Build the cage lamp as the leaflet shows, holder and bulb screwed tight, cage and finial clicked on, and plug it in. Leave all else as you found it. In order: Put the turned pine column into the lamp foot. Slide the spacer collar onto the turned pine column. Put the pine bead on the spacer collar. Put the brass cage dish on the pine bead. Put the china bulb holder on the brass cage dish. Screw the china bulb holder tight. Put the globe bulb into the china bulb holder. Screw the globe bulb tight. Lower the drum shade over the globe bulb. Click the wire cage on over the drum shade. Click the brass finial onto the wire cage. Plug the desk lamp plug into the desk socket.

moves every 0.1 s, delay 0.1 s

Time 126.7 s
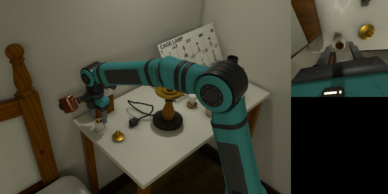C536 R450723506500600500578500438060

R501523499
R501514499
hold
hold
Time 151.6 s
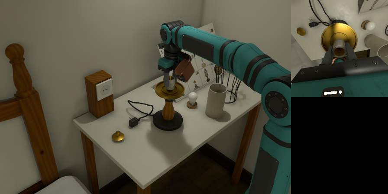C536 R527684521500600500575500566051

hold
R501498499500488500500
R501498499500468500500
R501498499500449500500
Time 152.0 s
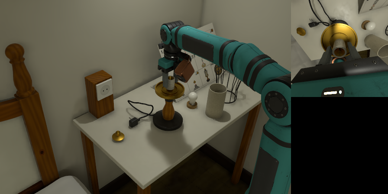C536 R527684521500600500571500571050

R500499499500439500500
R500499499500436500500
R500499499500435499500
R500498499500435499500
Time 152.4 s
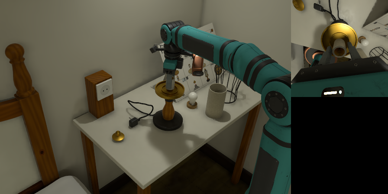C536 R527684521500600500518500598050

R500498499500435500500
R500498499500435500500
R501499499500436500500
R501499498500436500500
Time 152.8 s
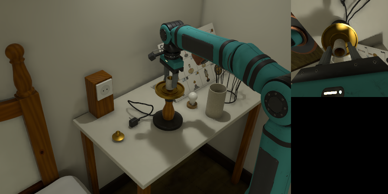C536 R527684521501600500436501577050

R501499499500436500500
R500498499500447500500
R500498499500467500500
hold
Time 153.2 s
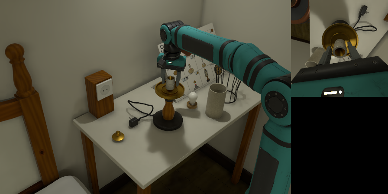C536 R527684521501600500403501523050

R501499499
hold
hold
R500499499501500501460
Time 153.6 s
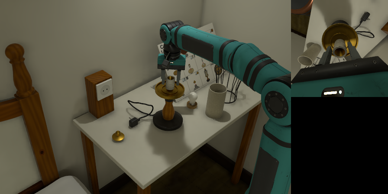C536 R527684521501600500401501511050

R500499499501500500460
R500499499500500500460
R501499499500500500490
R501499499500512500490
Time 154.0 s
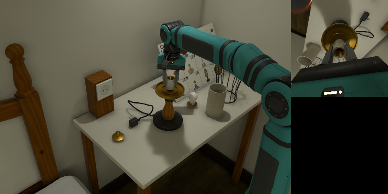C536 R527684521501600500401501511037

R501499499500532500490
R501499499500551500500
R501500499501561500500
R501500499501564500500
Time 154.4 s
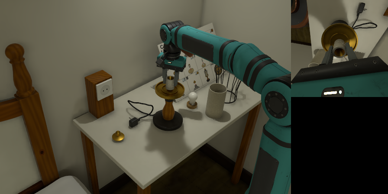C536 R527684521501600500412501547037

R501500499501565500500
R501500498500565500500
R502501498500565500500
R502501498501565500500
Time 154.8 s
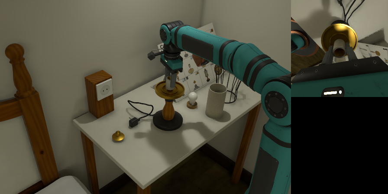C536 R527684521501600500478500598037

R502501498501565500500
R501501498501565500500
R501502499500566500500
R501502499500554500500
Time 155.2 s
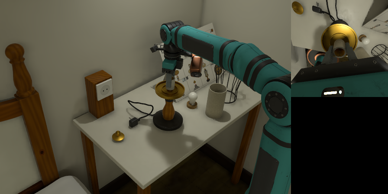C536 R527684521501600500551499586037

R500502498500535500500
R500501498
hold
hold
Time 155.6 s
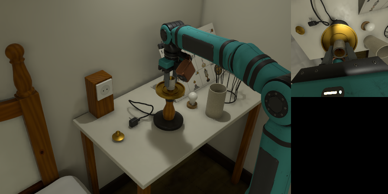C536 R527684522501600500573500568038

hold
R500501498501502500528
hold
hold
hold
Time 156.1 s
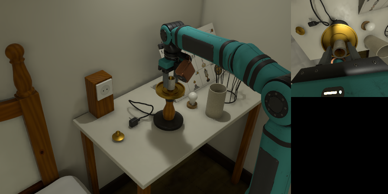C536 R527685521501600500574499567066

R500494499500500500500
R500485499
R501471500500498500500
R502455501500494500500
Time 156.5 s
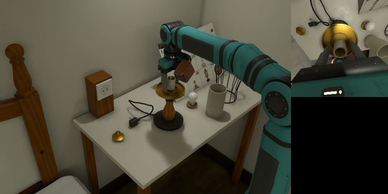C536 R527682521501600500574499567065

R506452504500486500500
R511461508500474500500
R515479512500464500500
R516494514500459500500
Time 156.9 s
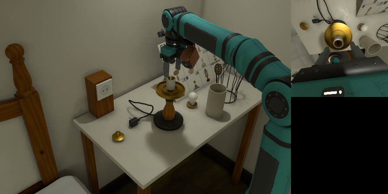C536 R529669523501600500564499577065

R517503515500458500500
R517506514500458500500
R517507514500458500500
R517507514500458499500
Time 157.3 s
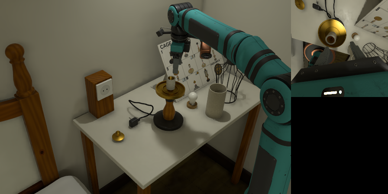C536 R534669528500600500520500598065

R517507514501458499500
R517507514501458500500
R517507514501458500500
R517507514500458500500
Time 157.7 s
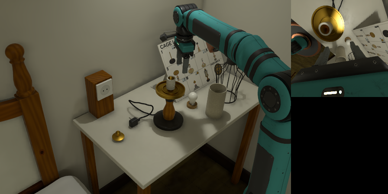C536 R540672533500600500470500596065

R517507514500458500500
R516507513500458500500
R517507514501458500500
R517507514501458500500
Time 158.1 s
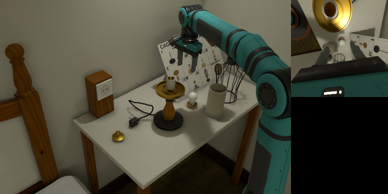C536 R546674538500600500428500569065

R517507514501458500500
R517508514500458500500
R516512514500458500500
R516519514500458500500
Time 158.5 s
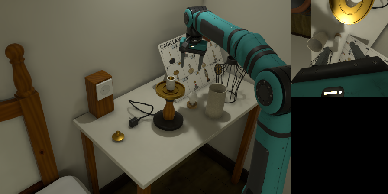C536 R552678544500600500402500520065

R516531513501460500500
R514546511501465500500
R511556508501473500500
R507560505500482500500
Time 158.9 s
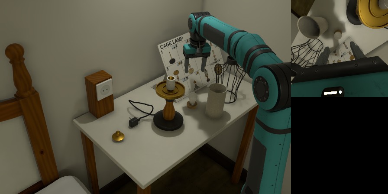C536 R557687548500600500402500479065

R504553501
R501542499500496500500
R500526498
R500512498501500500500
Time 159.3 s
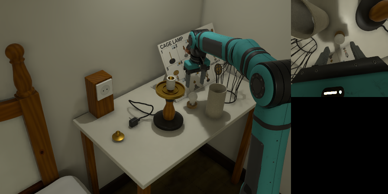C536 R559707550500600499407500463065

R500503499
hold
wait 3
R499498499
hold
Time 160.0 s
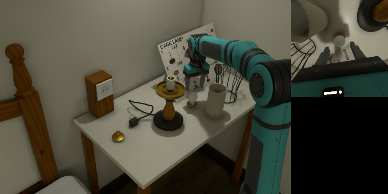C536 R559709550500600500407500463065

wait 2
R500504498
R500511498
R500520498
R500525499
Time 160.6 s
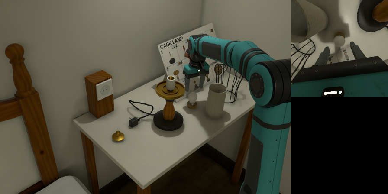C536 R559711550500600500407500463065

R500526499
R500525499
R500522499
R500518499
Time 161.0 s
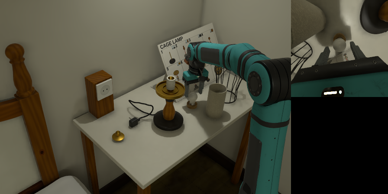C536 R559720550500600500407500463065

R500510499
R500504498
hold
hold
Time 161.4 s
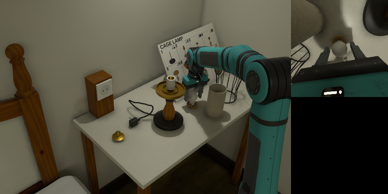C536 R559725550500600500407500463065

hold
R500499499500500500460
R500499499500500500460
R500499499500500500460
R500498499500500500490
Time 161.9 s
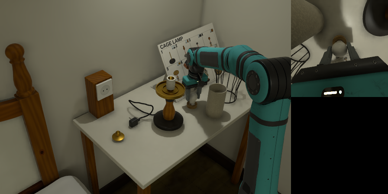C536 R559725550500600500407500463043

R500493499500500500490
R500484499500500500490
R500469499
R500454499
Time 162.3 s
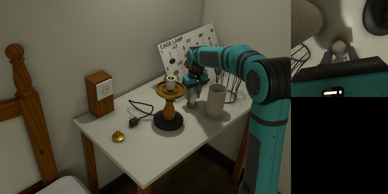C536 R559722550500600500407500463043

R500440499
R500433499
R499429498500497500500
R497429496500493500500
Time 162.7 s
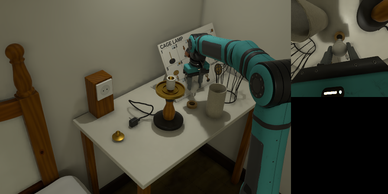C536 R559703550500600500407500463043

R494431493500484500500
R490437490500474500500
R487447487500465500500
R485461485500460500500
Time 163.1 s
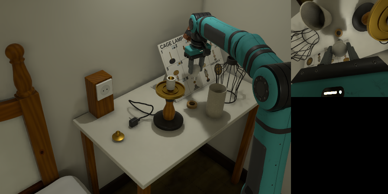C536 R556681548500600500417500444043

R484474484500458500500
R483483484499457500500
R484487484499457500500
R484488484499457501500
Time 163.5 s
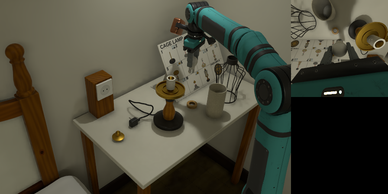C536 R552672543501600500448501414043

R484489484500457501500
R484489483500457501500
R484489484500457500500
R484489484500457500500
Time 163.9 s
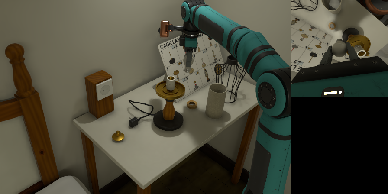C536 R546669538500600500497500400043

R484489484499457500500
R484489484499458500500
R484489484499457500500
R484489484500457500500
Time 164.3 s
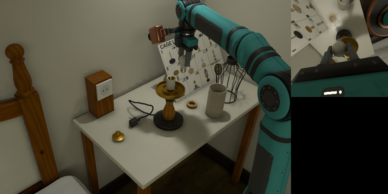C536 R540665533500600500552500415043

R484489484500457501500
R484489484500457500500
R484489484499458500500
R484489484499457500500
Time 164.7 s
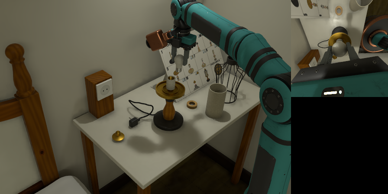C536 R535662528500600500584500446043

R484490484499458500500
R485492485500459500500
R487500487500467500500
R492510491500478500500
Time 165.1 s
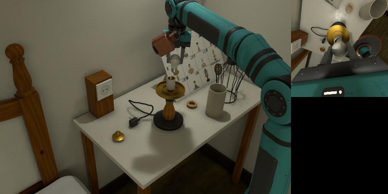C536 R529659523500600500600500499043

R496514495
R499510498
hold
hold
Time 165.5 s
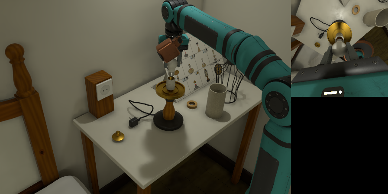C536 R527663521500600500599500513043

R501499499
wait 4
R501499499
hold
hold
R500504499
R500509499
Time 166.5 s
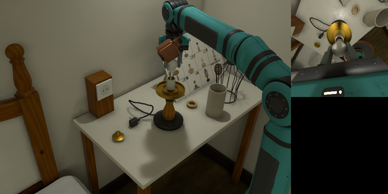C536 R528663521500600500599500513043

R500513499
R500512499
R500510499
R500507499500503500500
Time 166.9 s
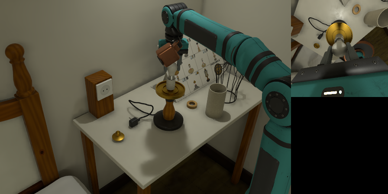C536 R528667521500600500599500513043

R500505499500522500500
R501502499500544500500
R501501499500561500500
R501501499500567500500
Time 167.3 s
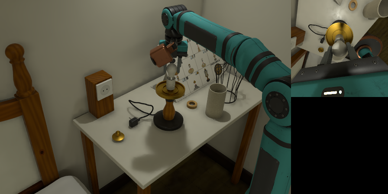C536 R528669521500600500598500483043

R501501499500569499500
R501501499500569499500
R501501499500569499500
R501501499500569499500
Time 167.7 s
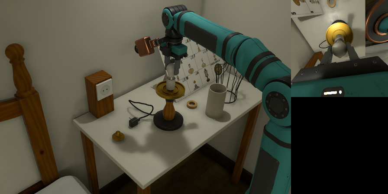C536 R528669521500600500547500412043

R501501499500569499500
R501501499500569499500
R501501499500569499500
R501501499500570499500
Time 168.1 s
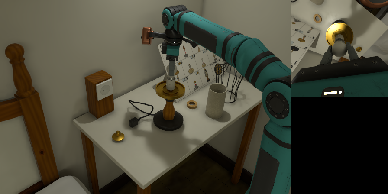C536 R528669521500600500478500402043

R501501499500570499500
R501501499500569500500
R501501499500569499500
R501501499500569499500
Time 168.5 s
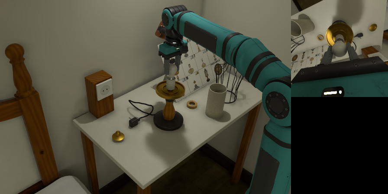C536 R528669521500600500409500458043

R501501499500569499500
R501501499500569499500
R501500499500569499500
R501500499500569499500
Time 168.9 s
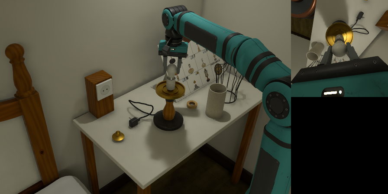C536 R528669521500600500404500528043

R501500499500569499500
R501500499500569499500
R501500499500569499500
R501500499499569499500
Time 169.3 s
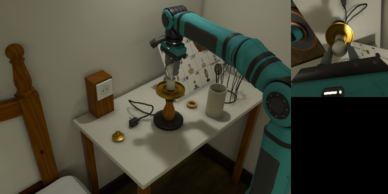C536 R528669521500600500455500589043

R501500499499569499500
R501500499499569500500
R501500499500569500500
R501500499500565500500
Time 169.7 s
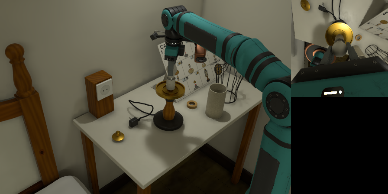C536 R528669521500600500534500594043

R501500499500546500500
R501500499500524500500
hold
hold
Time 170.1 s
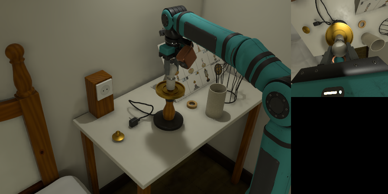C536 R528670521500600500576500565043

hold
R501500499500500500515
hold
hold
hold
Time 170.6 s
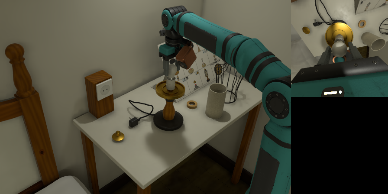C536 R528670521500600500576500565058

R500498498500496500500
R500498498500477500500
R500498499500455500500
R500499499500437500500
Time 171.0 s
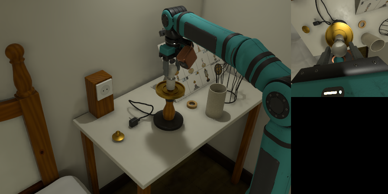C536 R528670521500600500567500575058

R500499499500431500500
R500499499500430500500
R501499499500430500500
R501499499500430500500
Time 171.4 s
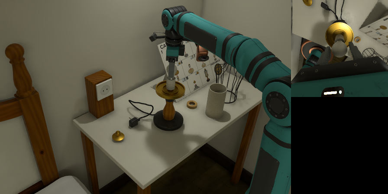C536 R528670521500600499493501600058

R501499499500430500500
R500498499500431500500
R500498499500431500500
R500499499500430501500
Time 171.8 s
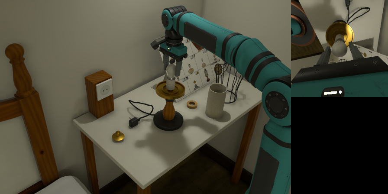C536 R528670521501600499421501562058

R500499498500430501500
R501499499500430501500
R501498499501431501500
R501498499500430501500
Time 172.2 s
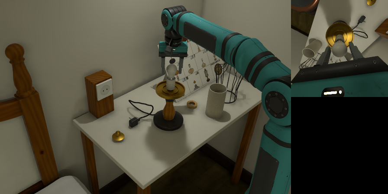C536 R528670521501600499401501484058

R500499499500430501500
R500499499500430501500
R500499499500431501500
R501498499500431501500
